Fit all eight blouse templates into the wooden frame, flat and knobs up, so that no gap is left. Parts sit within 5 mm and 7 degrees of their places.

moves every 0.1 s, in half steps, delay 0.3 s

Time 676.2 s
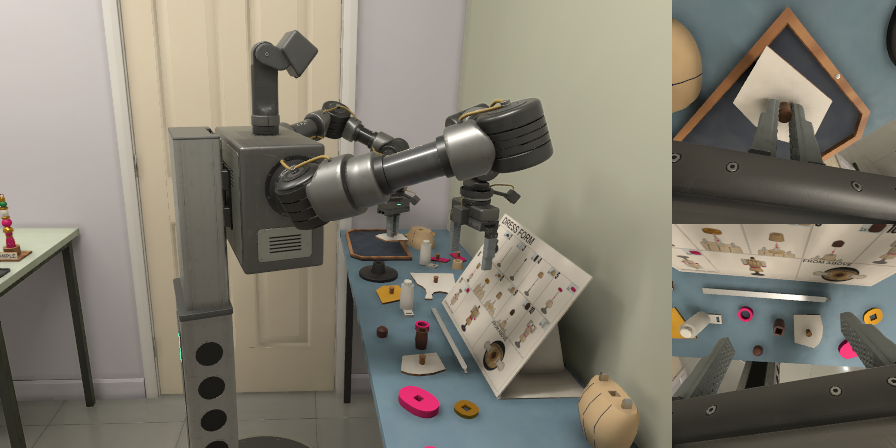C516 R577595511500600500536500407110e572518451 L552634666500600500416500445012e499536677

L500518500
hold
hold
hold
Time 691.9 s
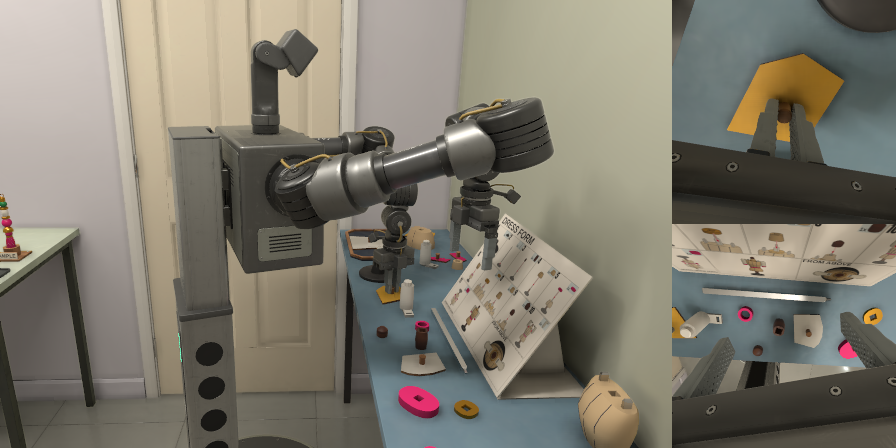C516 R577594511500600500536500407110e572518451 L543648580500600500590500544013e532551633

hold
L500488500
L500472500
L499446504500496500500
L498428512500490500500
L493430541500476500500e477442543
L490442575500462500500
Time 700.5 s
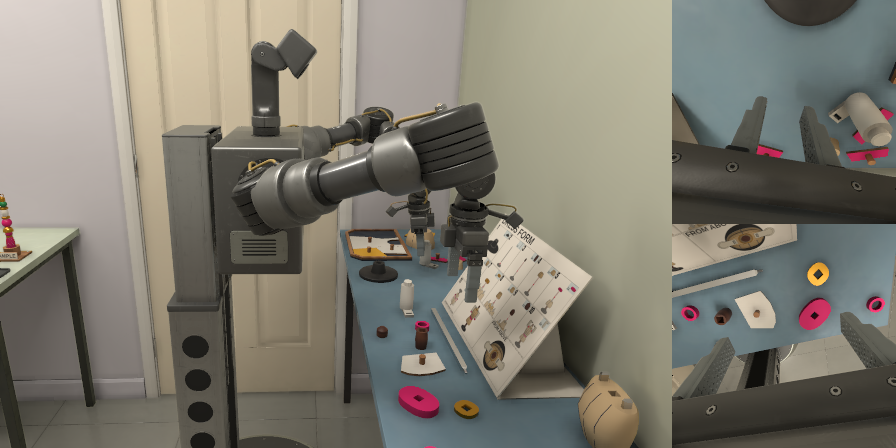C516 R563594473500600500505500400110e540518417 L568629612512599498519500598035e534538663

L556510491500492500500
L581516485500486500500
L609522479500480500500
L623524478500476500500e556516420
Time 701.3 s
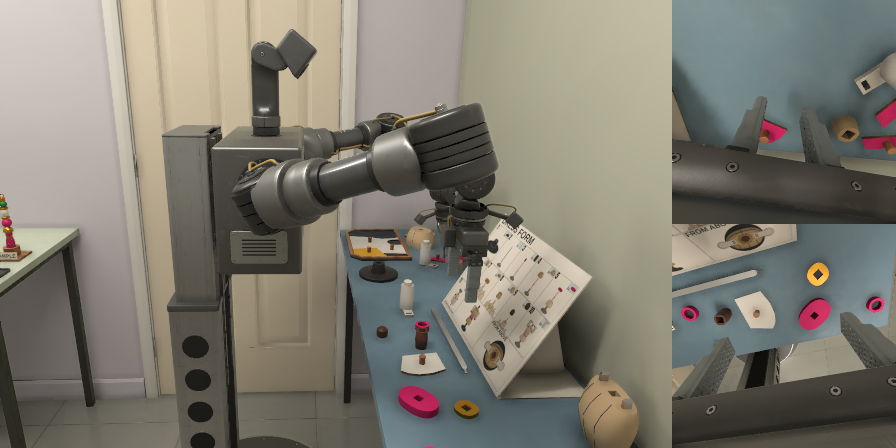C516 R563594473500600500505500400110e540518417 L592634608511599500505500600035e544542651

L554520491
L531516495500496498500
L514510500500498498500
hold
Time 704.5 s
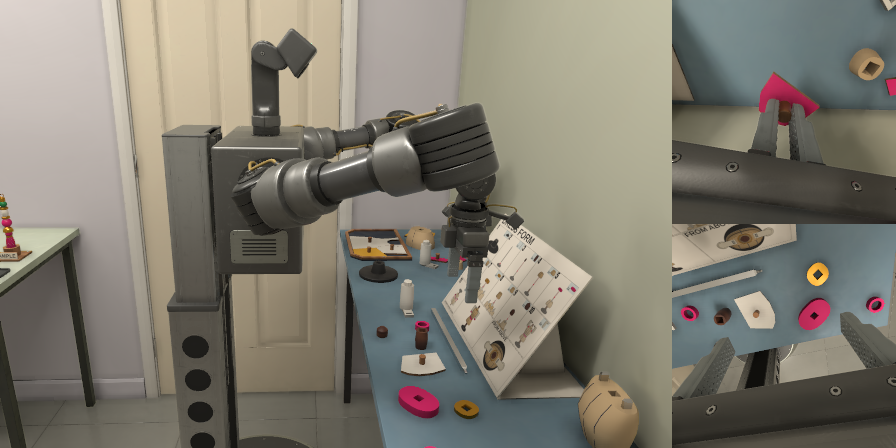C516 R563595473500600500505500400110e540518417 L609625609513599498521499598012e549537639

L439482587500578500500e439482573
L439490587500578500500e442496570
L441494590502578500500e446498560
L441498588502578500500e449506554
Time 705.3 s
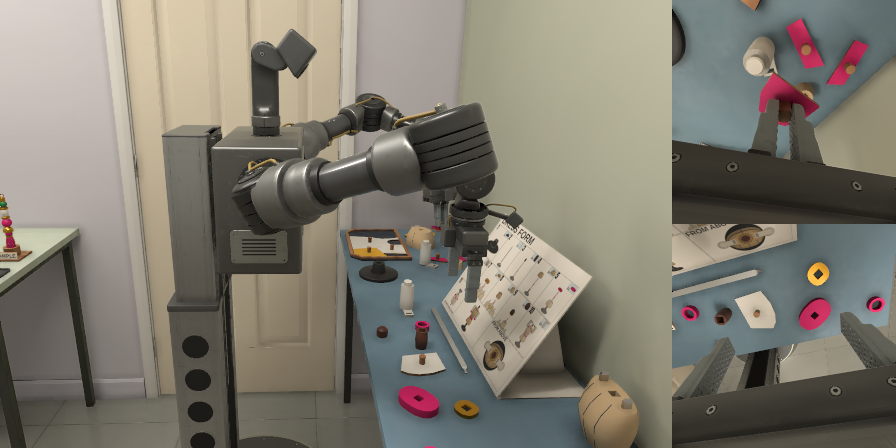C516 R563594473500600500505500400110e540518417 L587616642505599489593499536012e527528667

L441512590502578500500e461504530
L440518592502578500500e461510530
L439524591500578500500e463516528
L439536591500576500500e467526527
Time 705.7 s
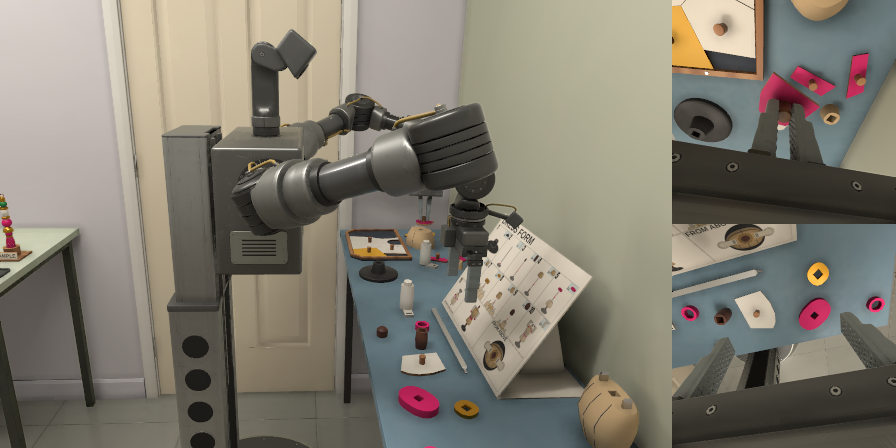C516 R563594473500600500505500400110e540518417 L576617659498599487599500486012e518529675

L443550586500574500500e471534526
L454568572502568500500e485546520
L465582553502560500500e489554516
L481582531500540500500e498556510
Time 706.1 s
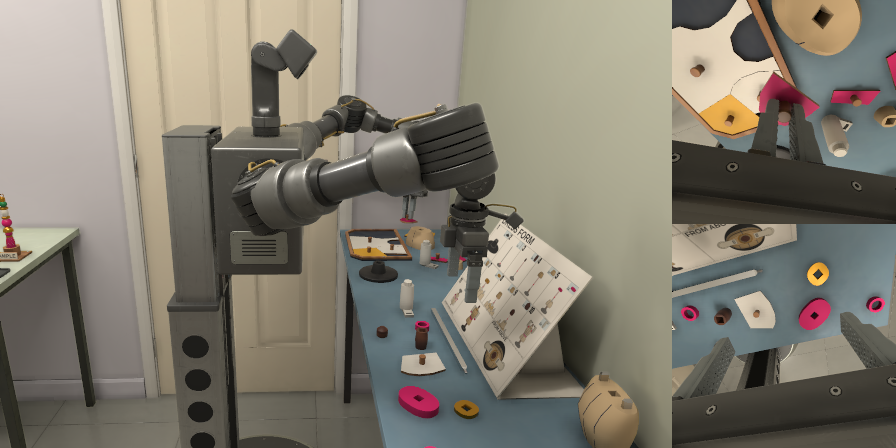C516 R563594473500600500505500400110e540518417 L564621676493599490580499440012e511532681

L492574513500524500500
L499554504
L500534498
L500516500500500498500
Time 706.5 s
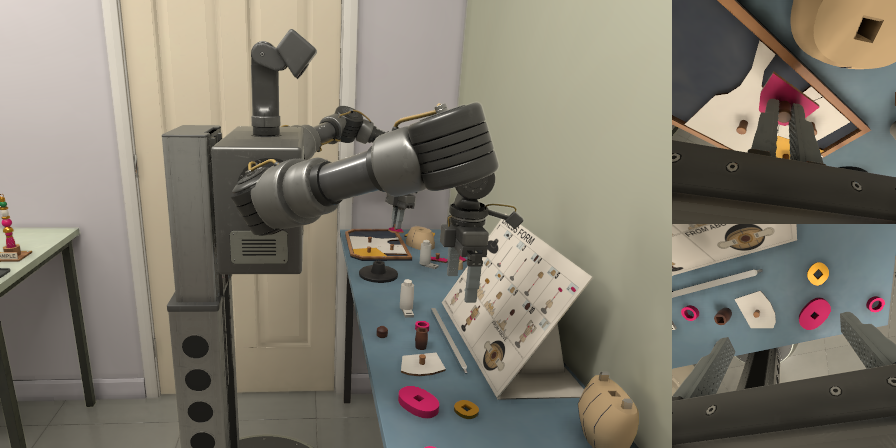C516 R563594473500600500505500400110e540518417 L558633687489599493553500415012e509541684

hold
hold
hold
L498500498
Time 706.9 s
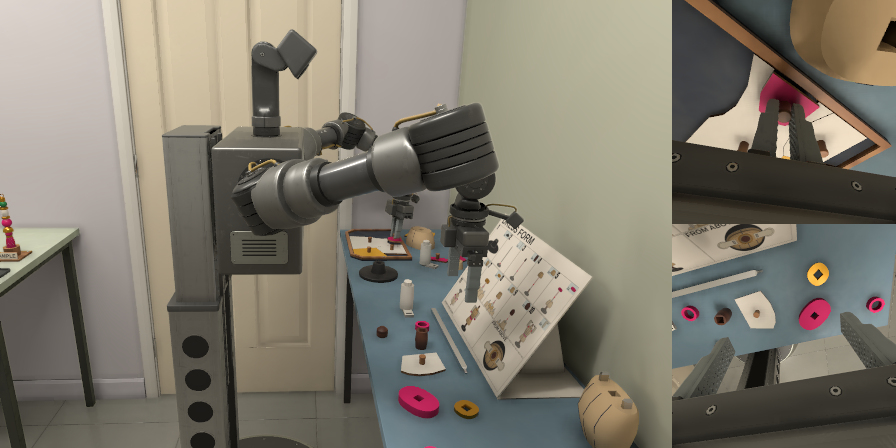C516 R563594473500600500505500400110e540518417 L557643688489599494547500412012e511545683

L499502496
L499506496
L498508498
L500510500e500512502
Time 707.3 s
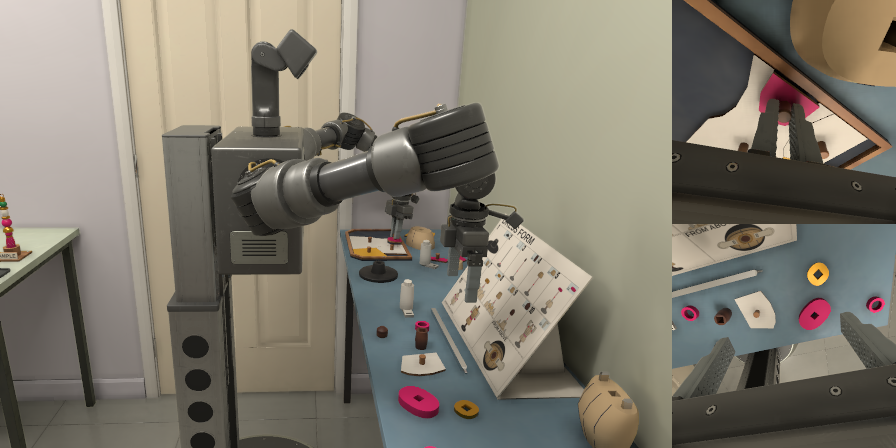C516 R563594473500600500505500400110e540518417 L557643688490599494548500412012e510546684

L500510500e497516504
L500508500e497516504
L500506500e497512504
L500502500
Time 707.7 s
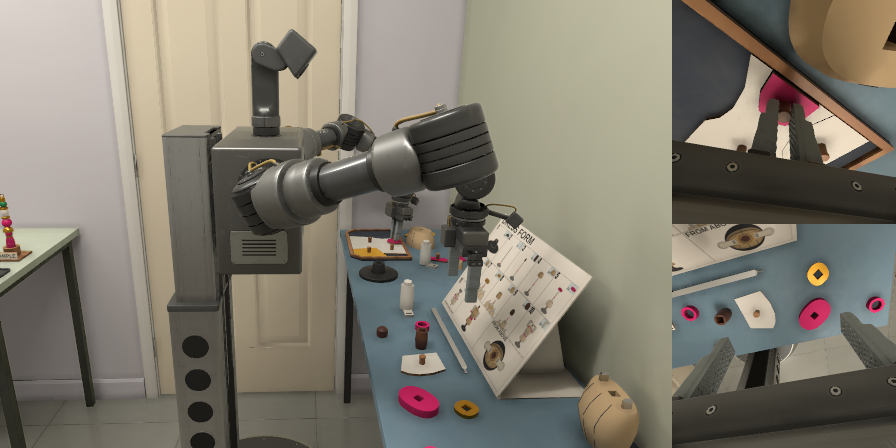C516 R563594473500600500505500400110e540518417 L557645687490599494547500412012e510547684

hold
hold
hold
L500500500500500500517
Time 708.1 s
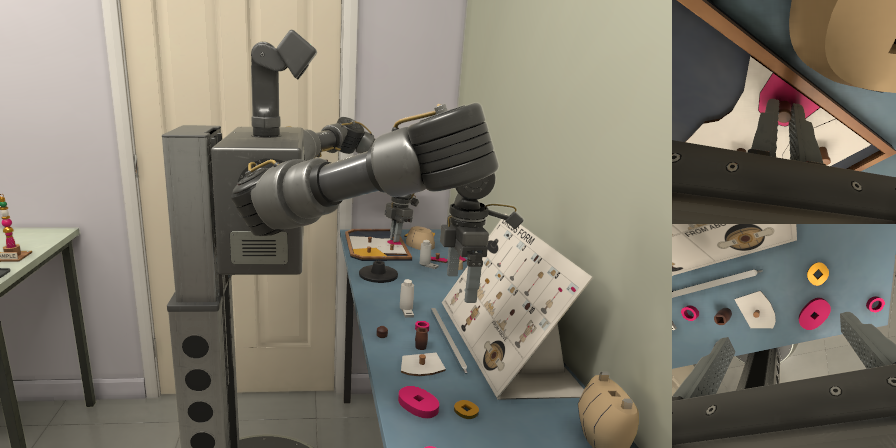C516 R563594473500600500505500400110e540518417 L557646688490599494548500412012e510549684

hold
hold
hold
hold
hold
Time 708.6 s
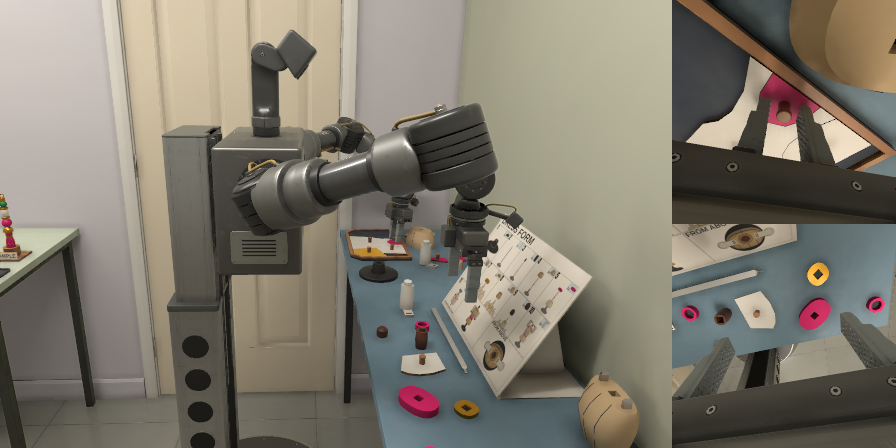C516 R563594473500600500505500400110e540518417 L557646688490599494548500412028e510549684

L500488500500500500506
L500476498
L503454496500498500500
L508440489
L529436468503494496500
L549446445503490494500
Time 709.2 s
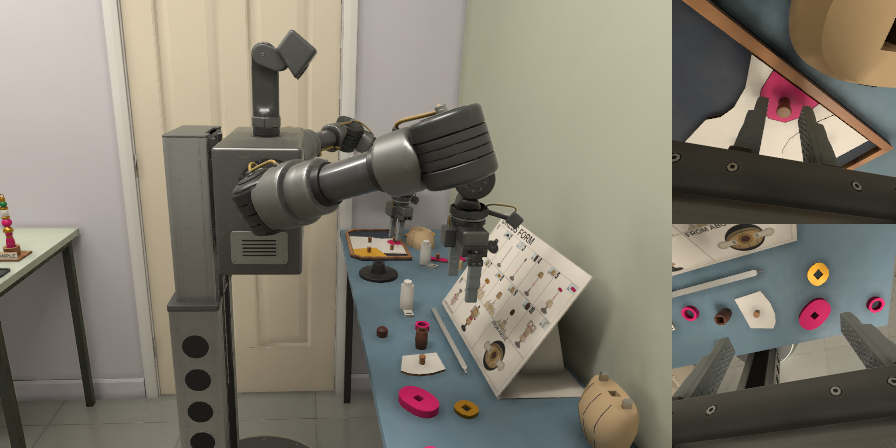C516 R563594473500600500505500400110e540518417 L557643688490599494548500412035e510548684

L571466422505486493500
L584480410508484491500
L591494403508484491500
L591502403508482491500
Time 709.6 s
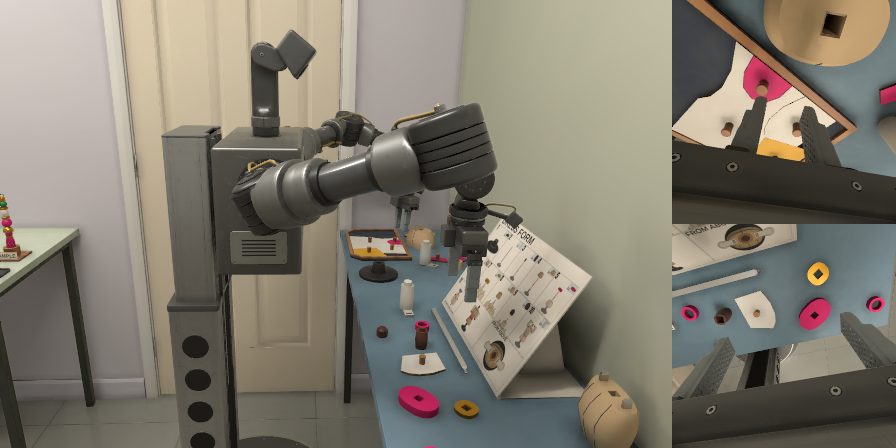C516 R563594473500600500505500400110e540518417 L563632681493600495552499414035e510543683

L584514408505484493500
L572524419503486494500e566510442
L555536438500490498500
L539542458500492498500
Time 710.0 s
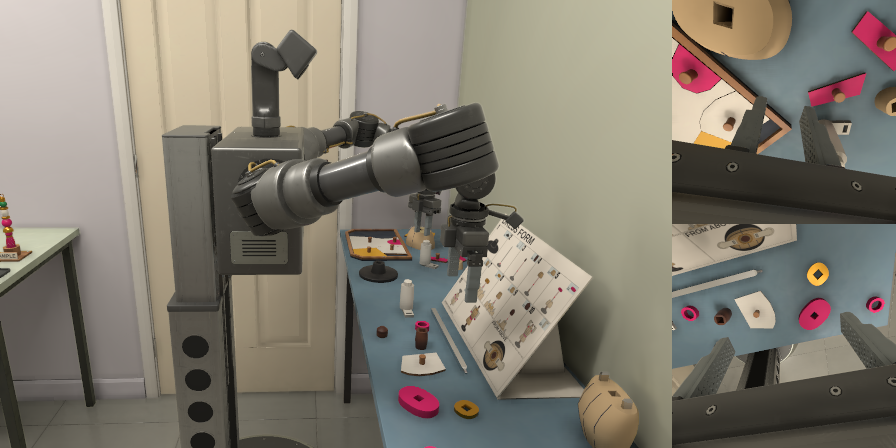C516 R563594473500600500505500400110e540518417 L580631663498600499561501421035e523543675

L520540477500494500500
L510528489
hold
L500504500
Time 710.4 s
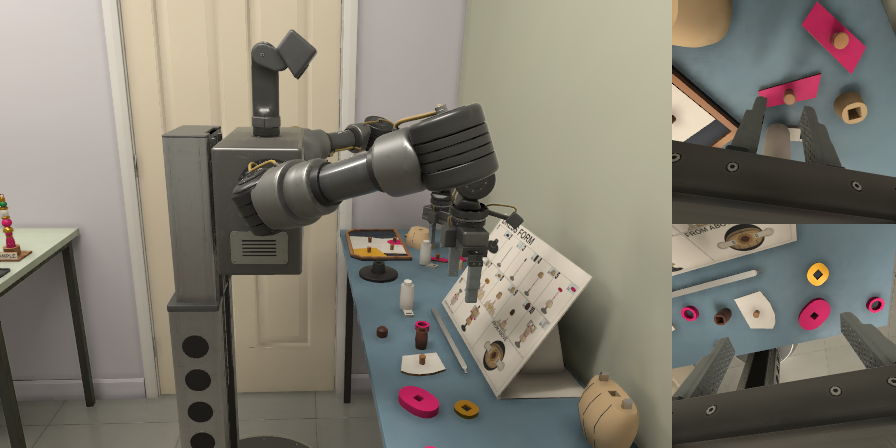C516 R563594473500600500505500400110e540518417 L590638651500600500566500425035e534546665

hold
hold
hold
L500508500500500500494
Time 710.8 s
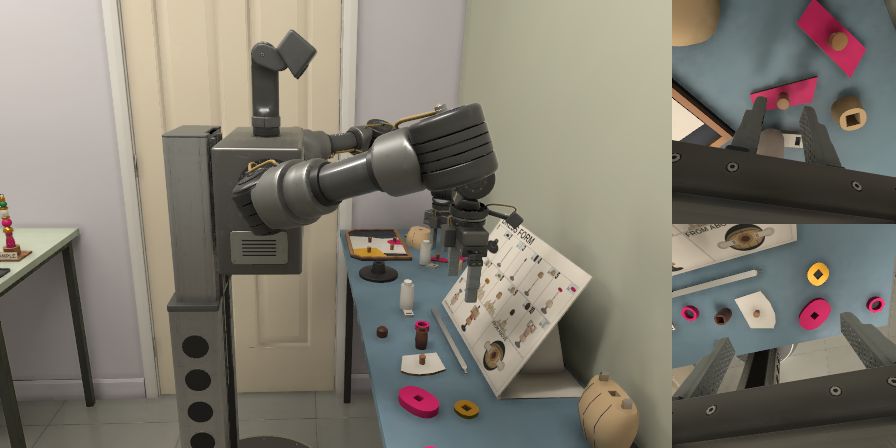C516 R563594473500600500505500400110e540518417 L590641651500600500567500426035e535548663

L500516500500500500491
L498526498
L498530500
L500528500500500500497
L500522500
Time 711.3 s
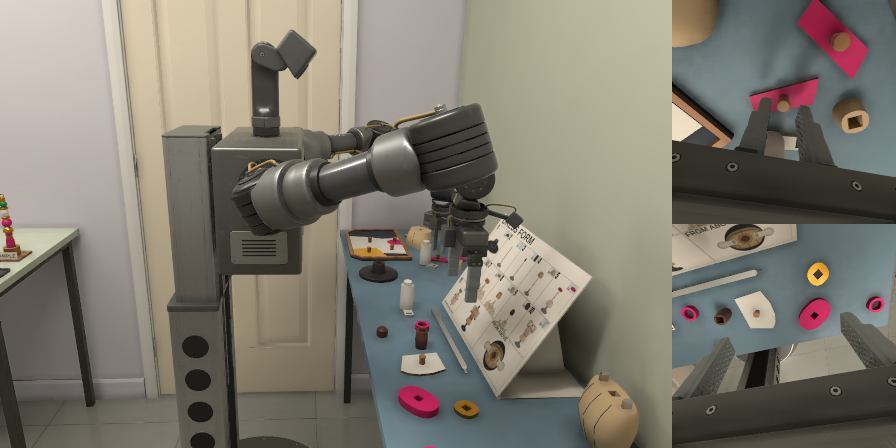C516 R563594473500600500505500400110e540518417 L590642651500600500567500426026e536549663

L500512500
hold
L500500500
L500500500500500498476
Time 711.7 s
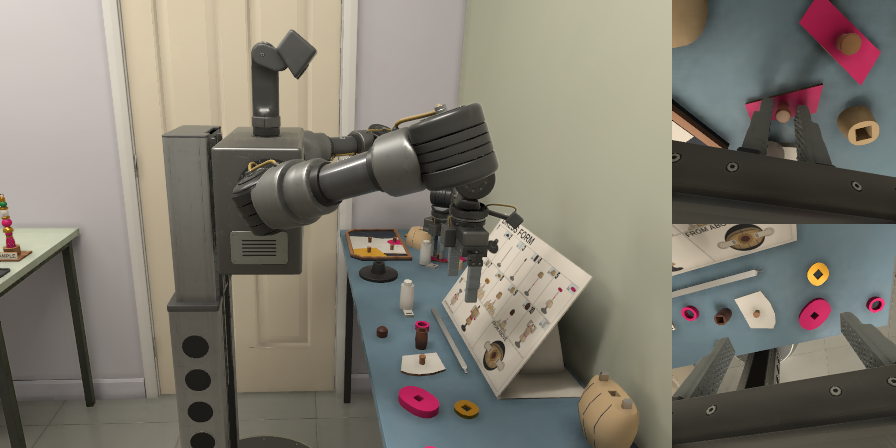C516 R563594473500600500505500400110e540518417 L590648651499600500567500425023e536552662

hold
hold
hold
hold
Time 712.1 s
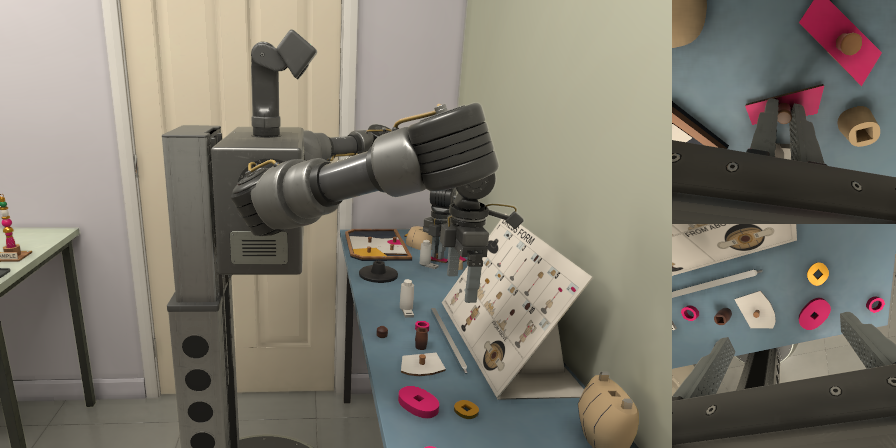C516 R563594473500600500505500400110e540518417 L590648651500600500567500426014e536553662

hold
L500488500
L500472500500498500500
L498442502500490500500
L495422503500478502500
L489414518500454500500e481442515
L480422533500432500500e472448524
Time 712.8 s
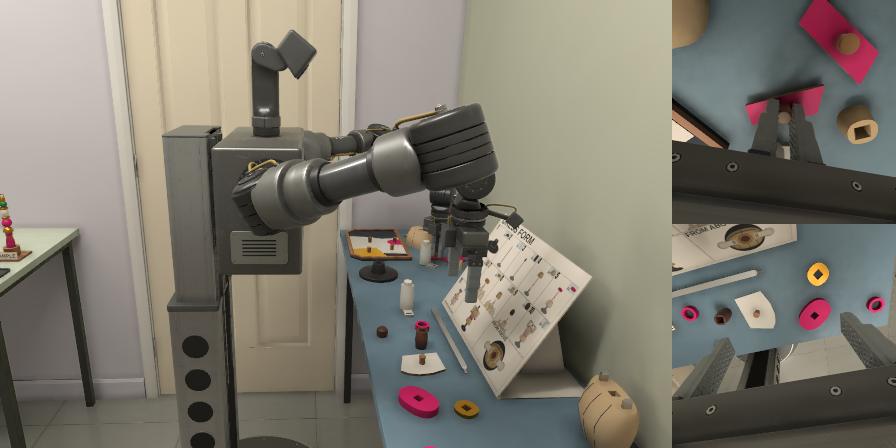C516 R563594473500600500505500400110e540518417 L590646651500600500567500426012e536551663

L472438550500416500500e462456532
L464454559498412502500e460470534
L463468565498410502500e458474534
L461476567500410500500e458482534
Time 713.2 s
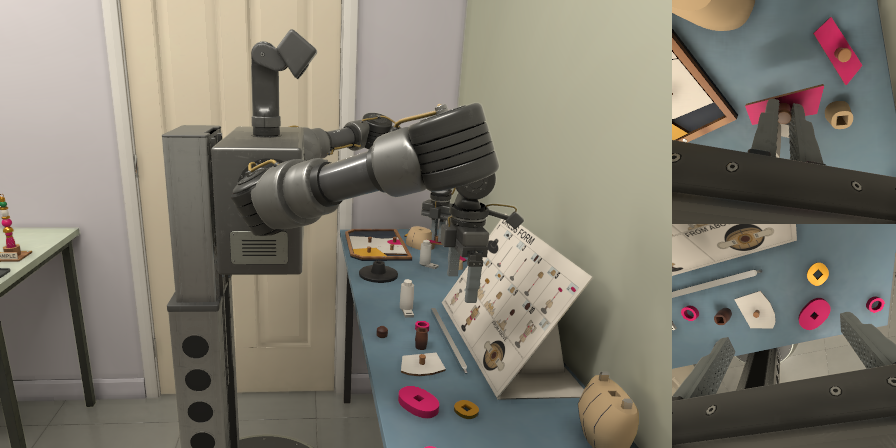C516 R563594473500600500505500400110e540518418 L588631654501600501584500446012e532542666

L463484563502410500500e458490532
L461488563502410500500
L463492563500410500500
L465494563500410500500e466498525
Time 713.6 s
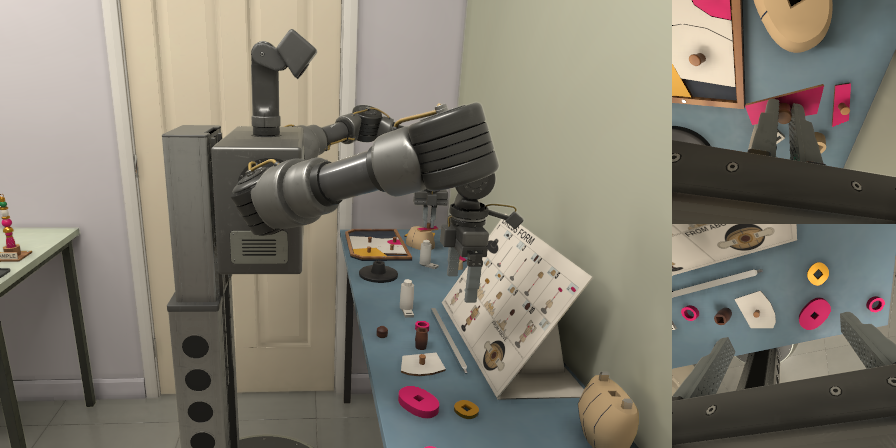C516 R563594473500600500505500400110e540518417 L582624665500600500600500500012e524537673

L465496563500410500500e466498523
L466496561500410500500e466504523
L464498561500410500500e464512524
L464500561500410500500e468512521
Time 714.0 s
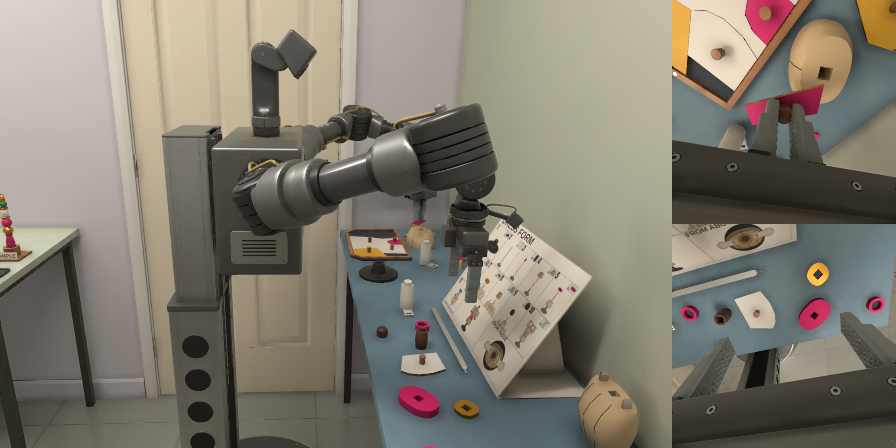C516 R563594473500600500505500400110e540518417 L575622677500600500583500556012e516538679

L464504561500410500500e471504518
L464504561500410500500e471502516
L466506561500412500500e473504514
L463506563500410500500
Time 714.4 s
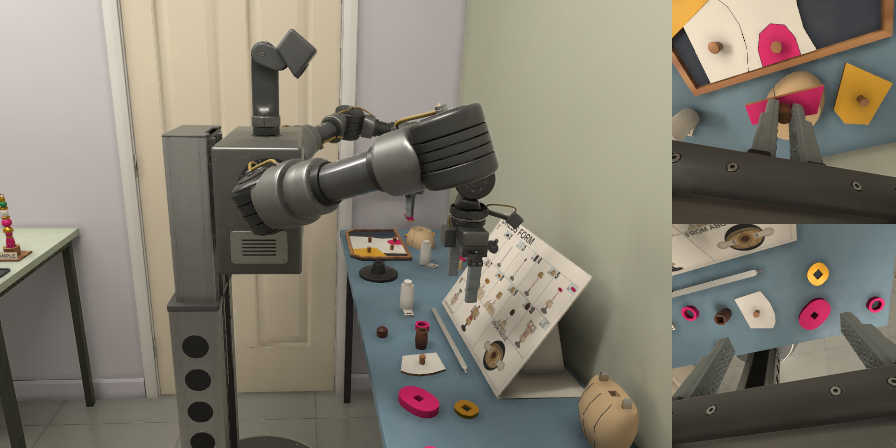C516 R563594473500600500505500400110e540518417 L569622687500600500545500589012e510539683

L463510565500410500500
L461516567502410500500
L461524567502410500500
L463532563500414500500
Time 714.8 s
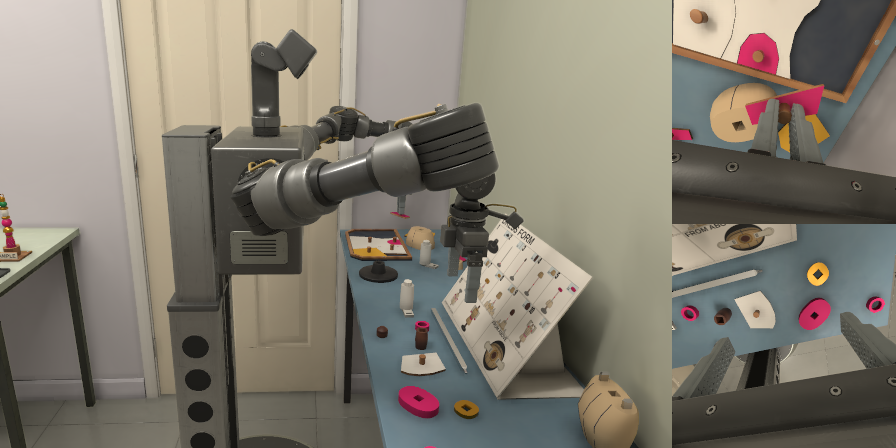C516 R563594473500600500505500400110e540518417 L563623699500600500488500599012e505540686

L466546557500416500500
L472558548500422500500
L483566530502444500500
L494566513500466500500
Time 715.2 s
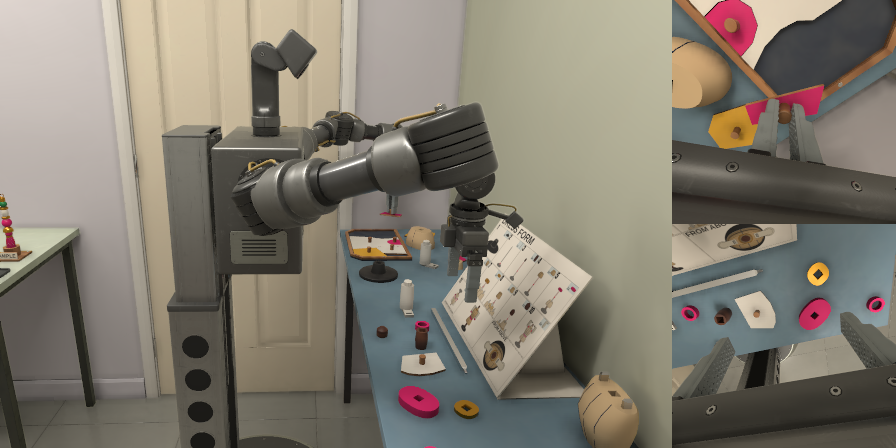C516 R563594473500600500505500400110e540518417 L555627713500600500430500571012e502544688

L500552502500484500500
L500534500
L500516500
hold
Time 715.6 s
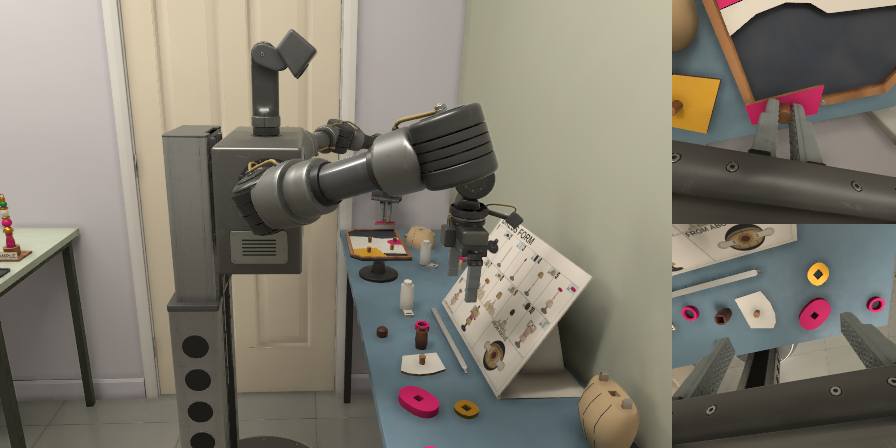C516 R563594473500600500505500400110e540518417 L551637720499600500408499540012e503552688

L500500500
hold
hold
L500502500
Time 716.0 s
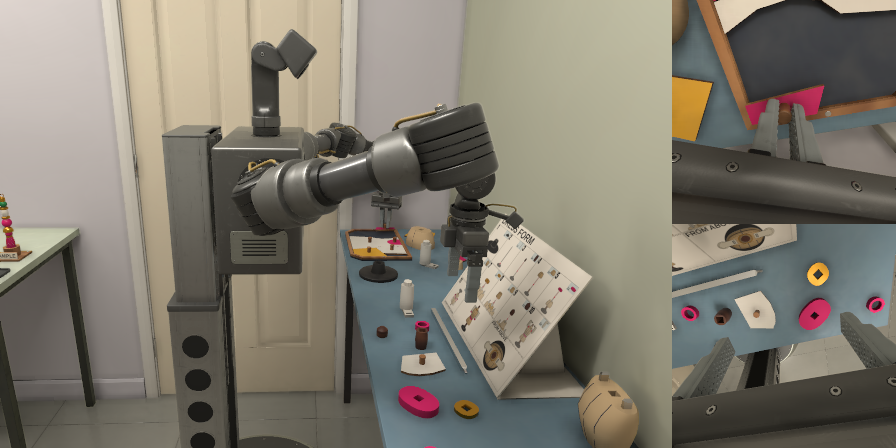C516 R563594473500600500505500400110e540518417 L551643720500600500406500535012e504554687

L498504502500502500500
L498506502
L500506502
L500508500
L500510500
L500510500
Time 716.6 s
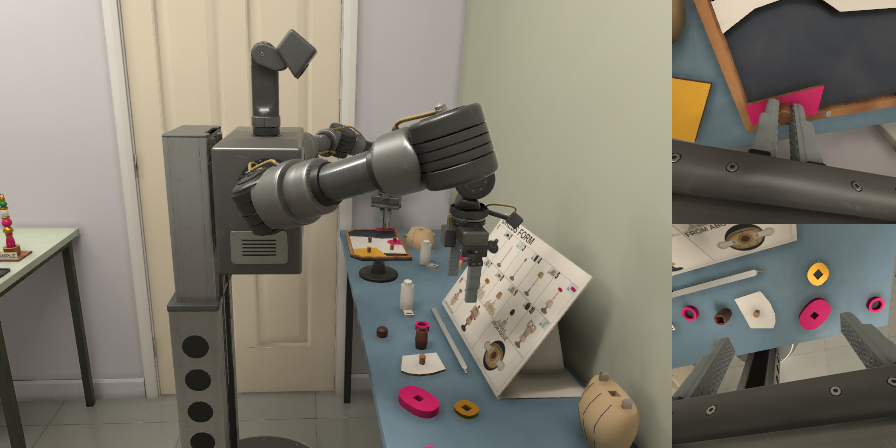C516 R563594473500600500505500400110e540518417 L551644720500600500407500536012e504554687

L500506500
hold
hold
L500500500500500500517
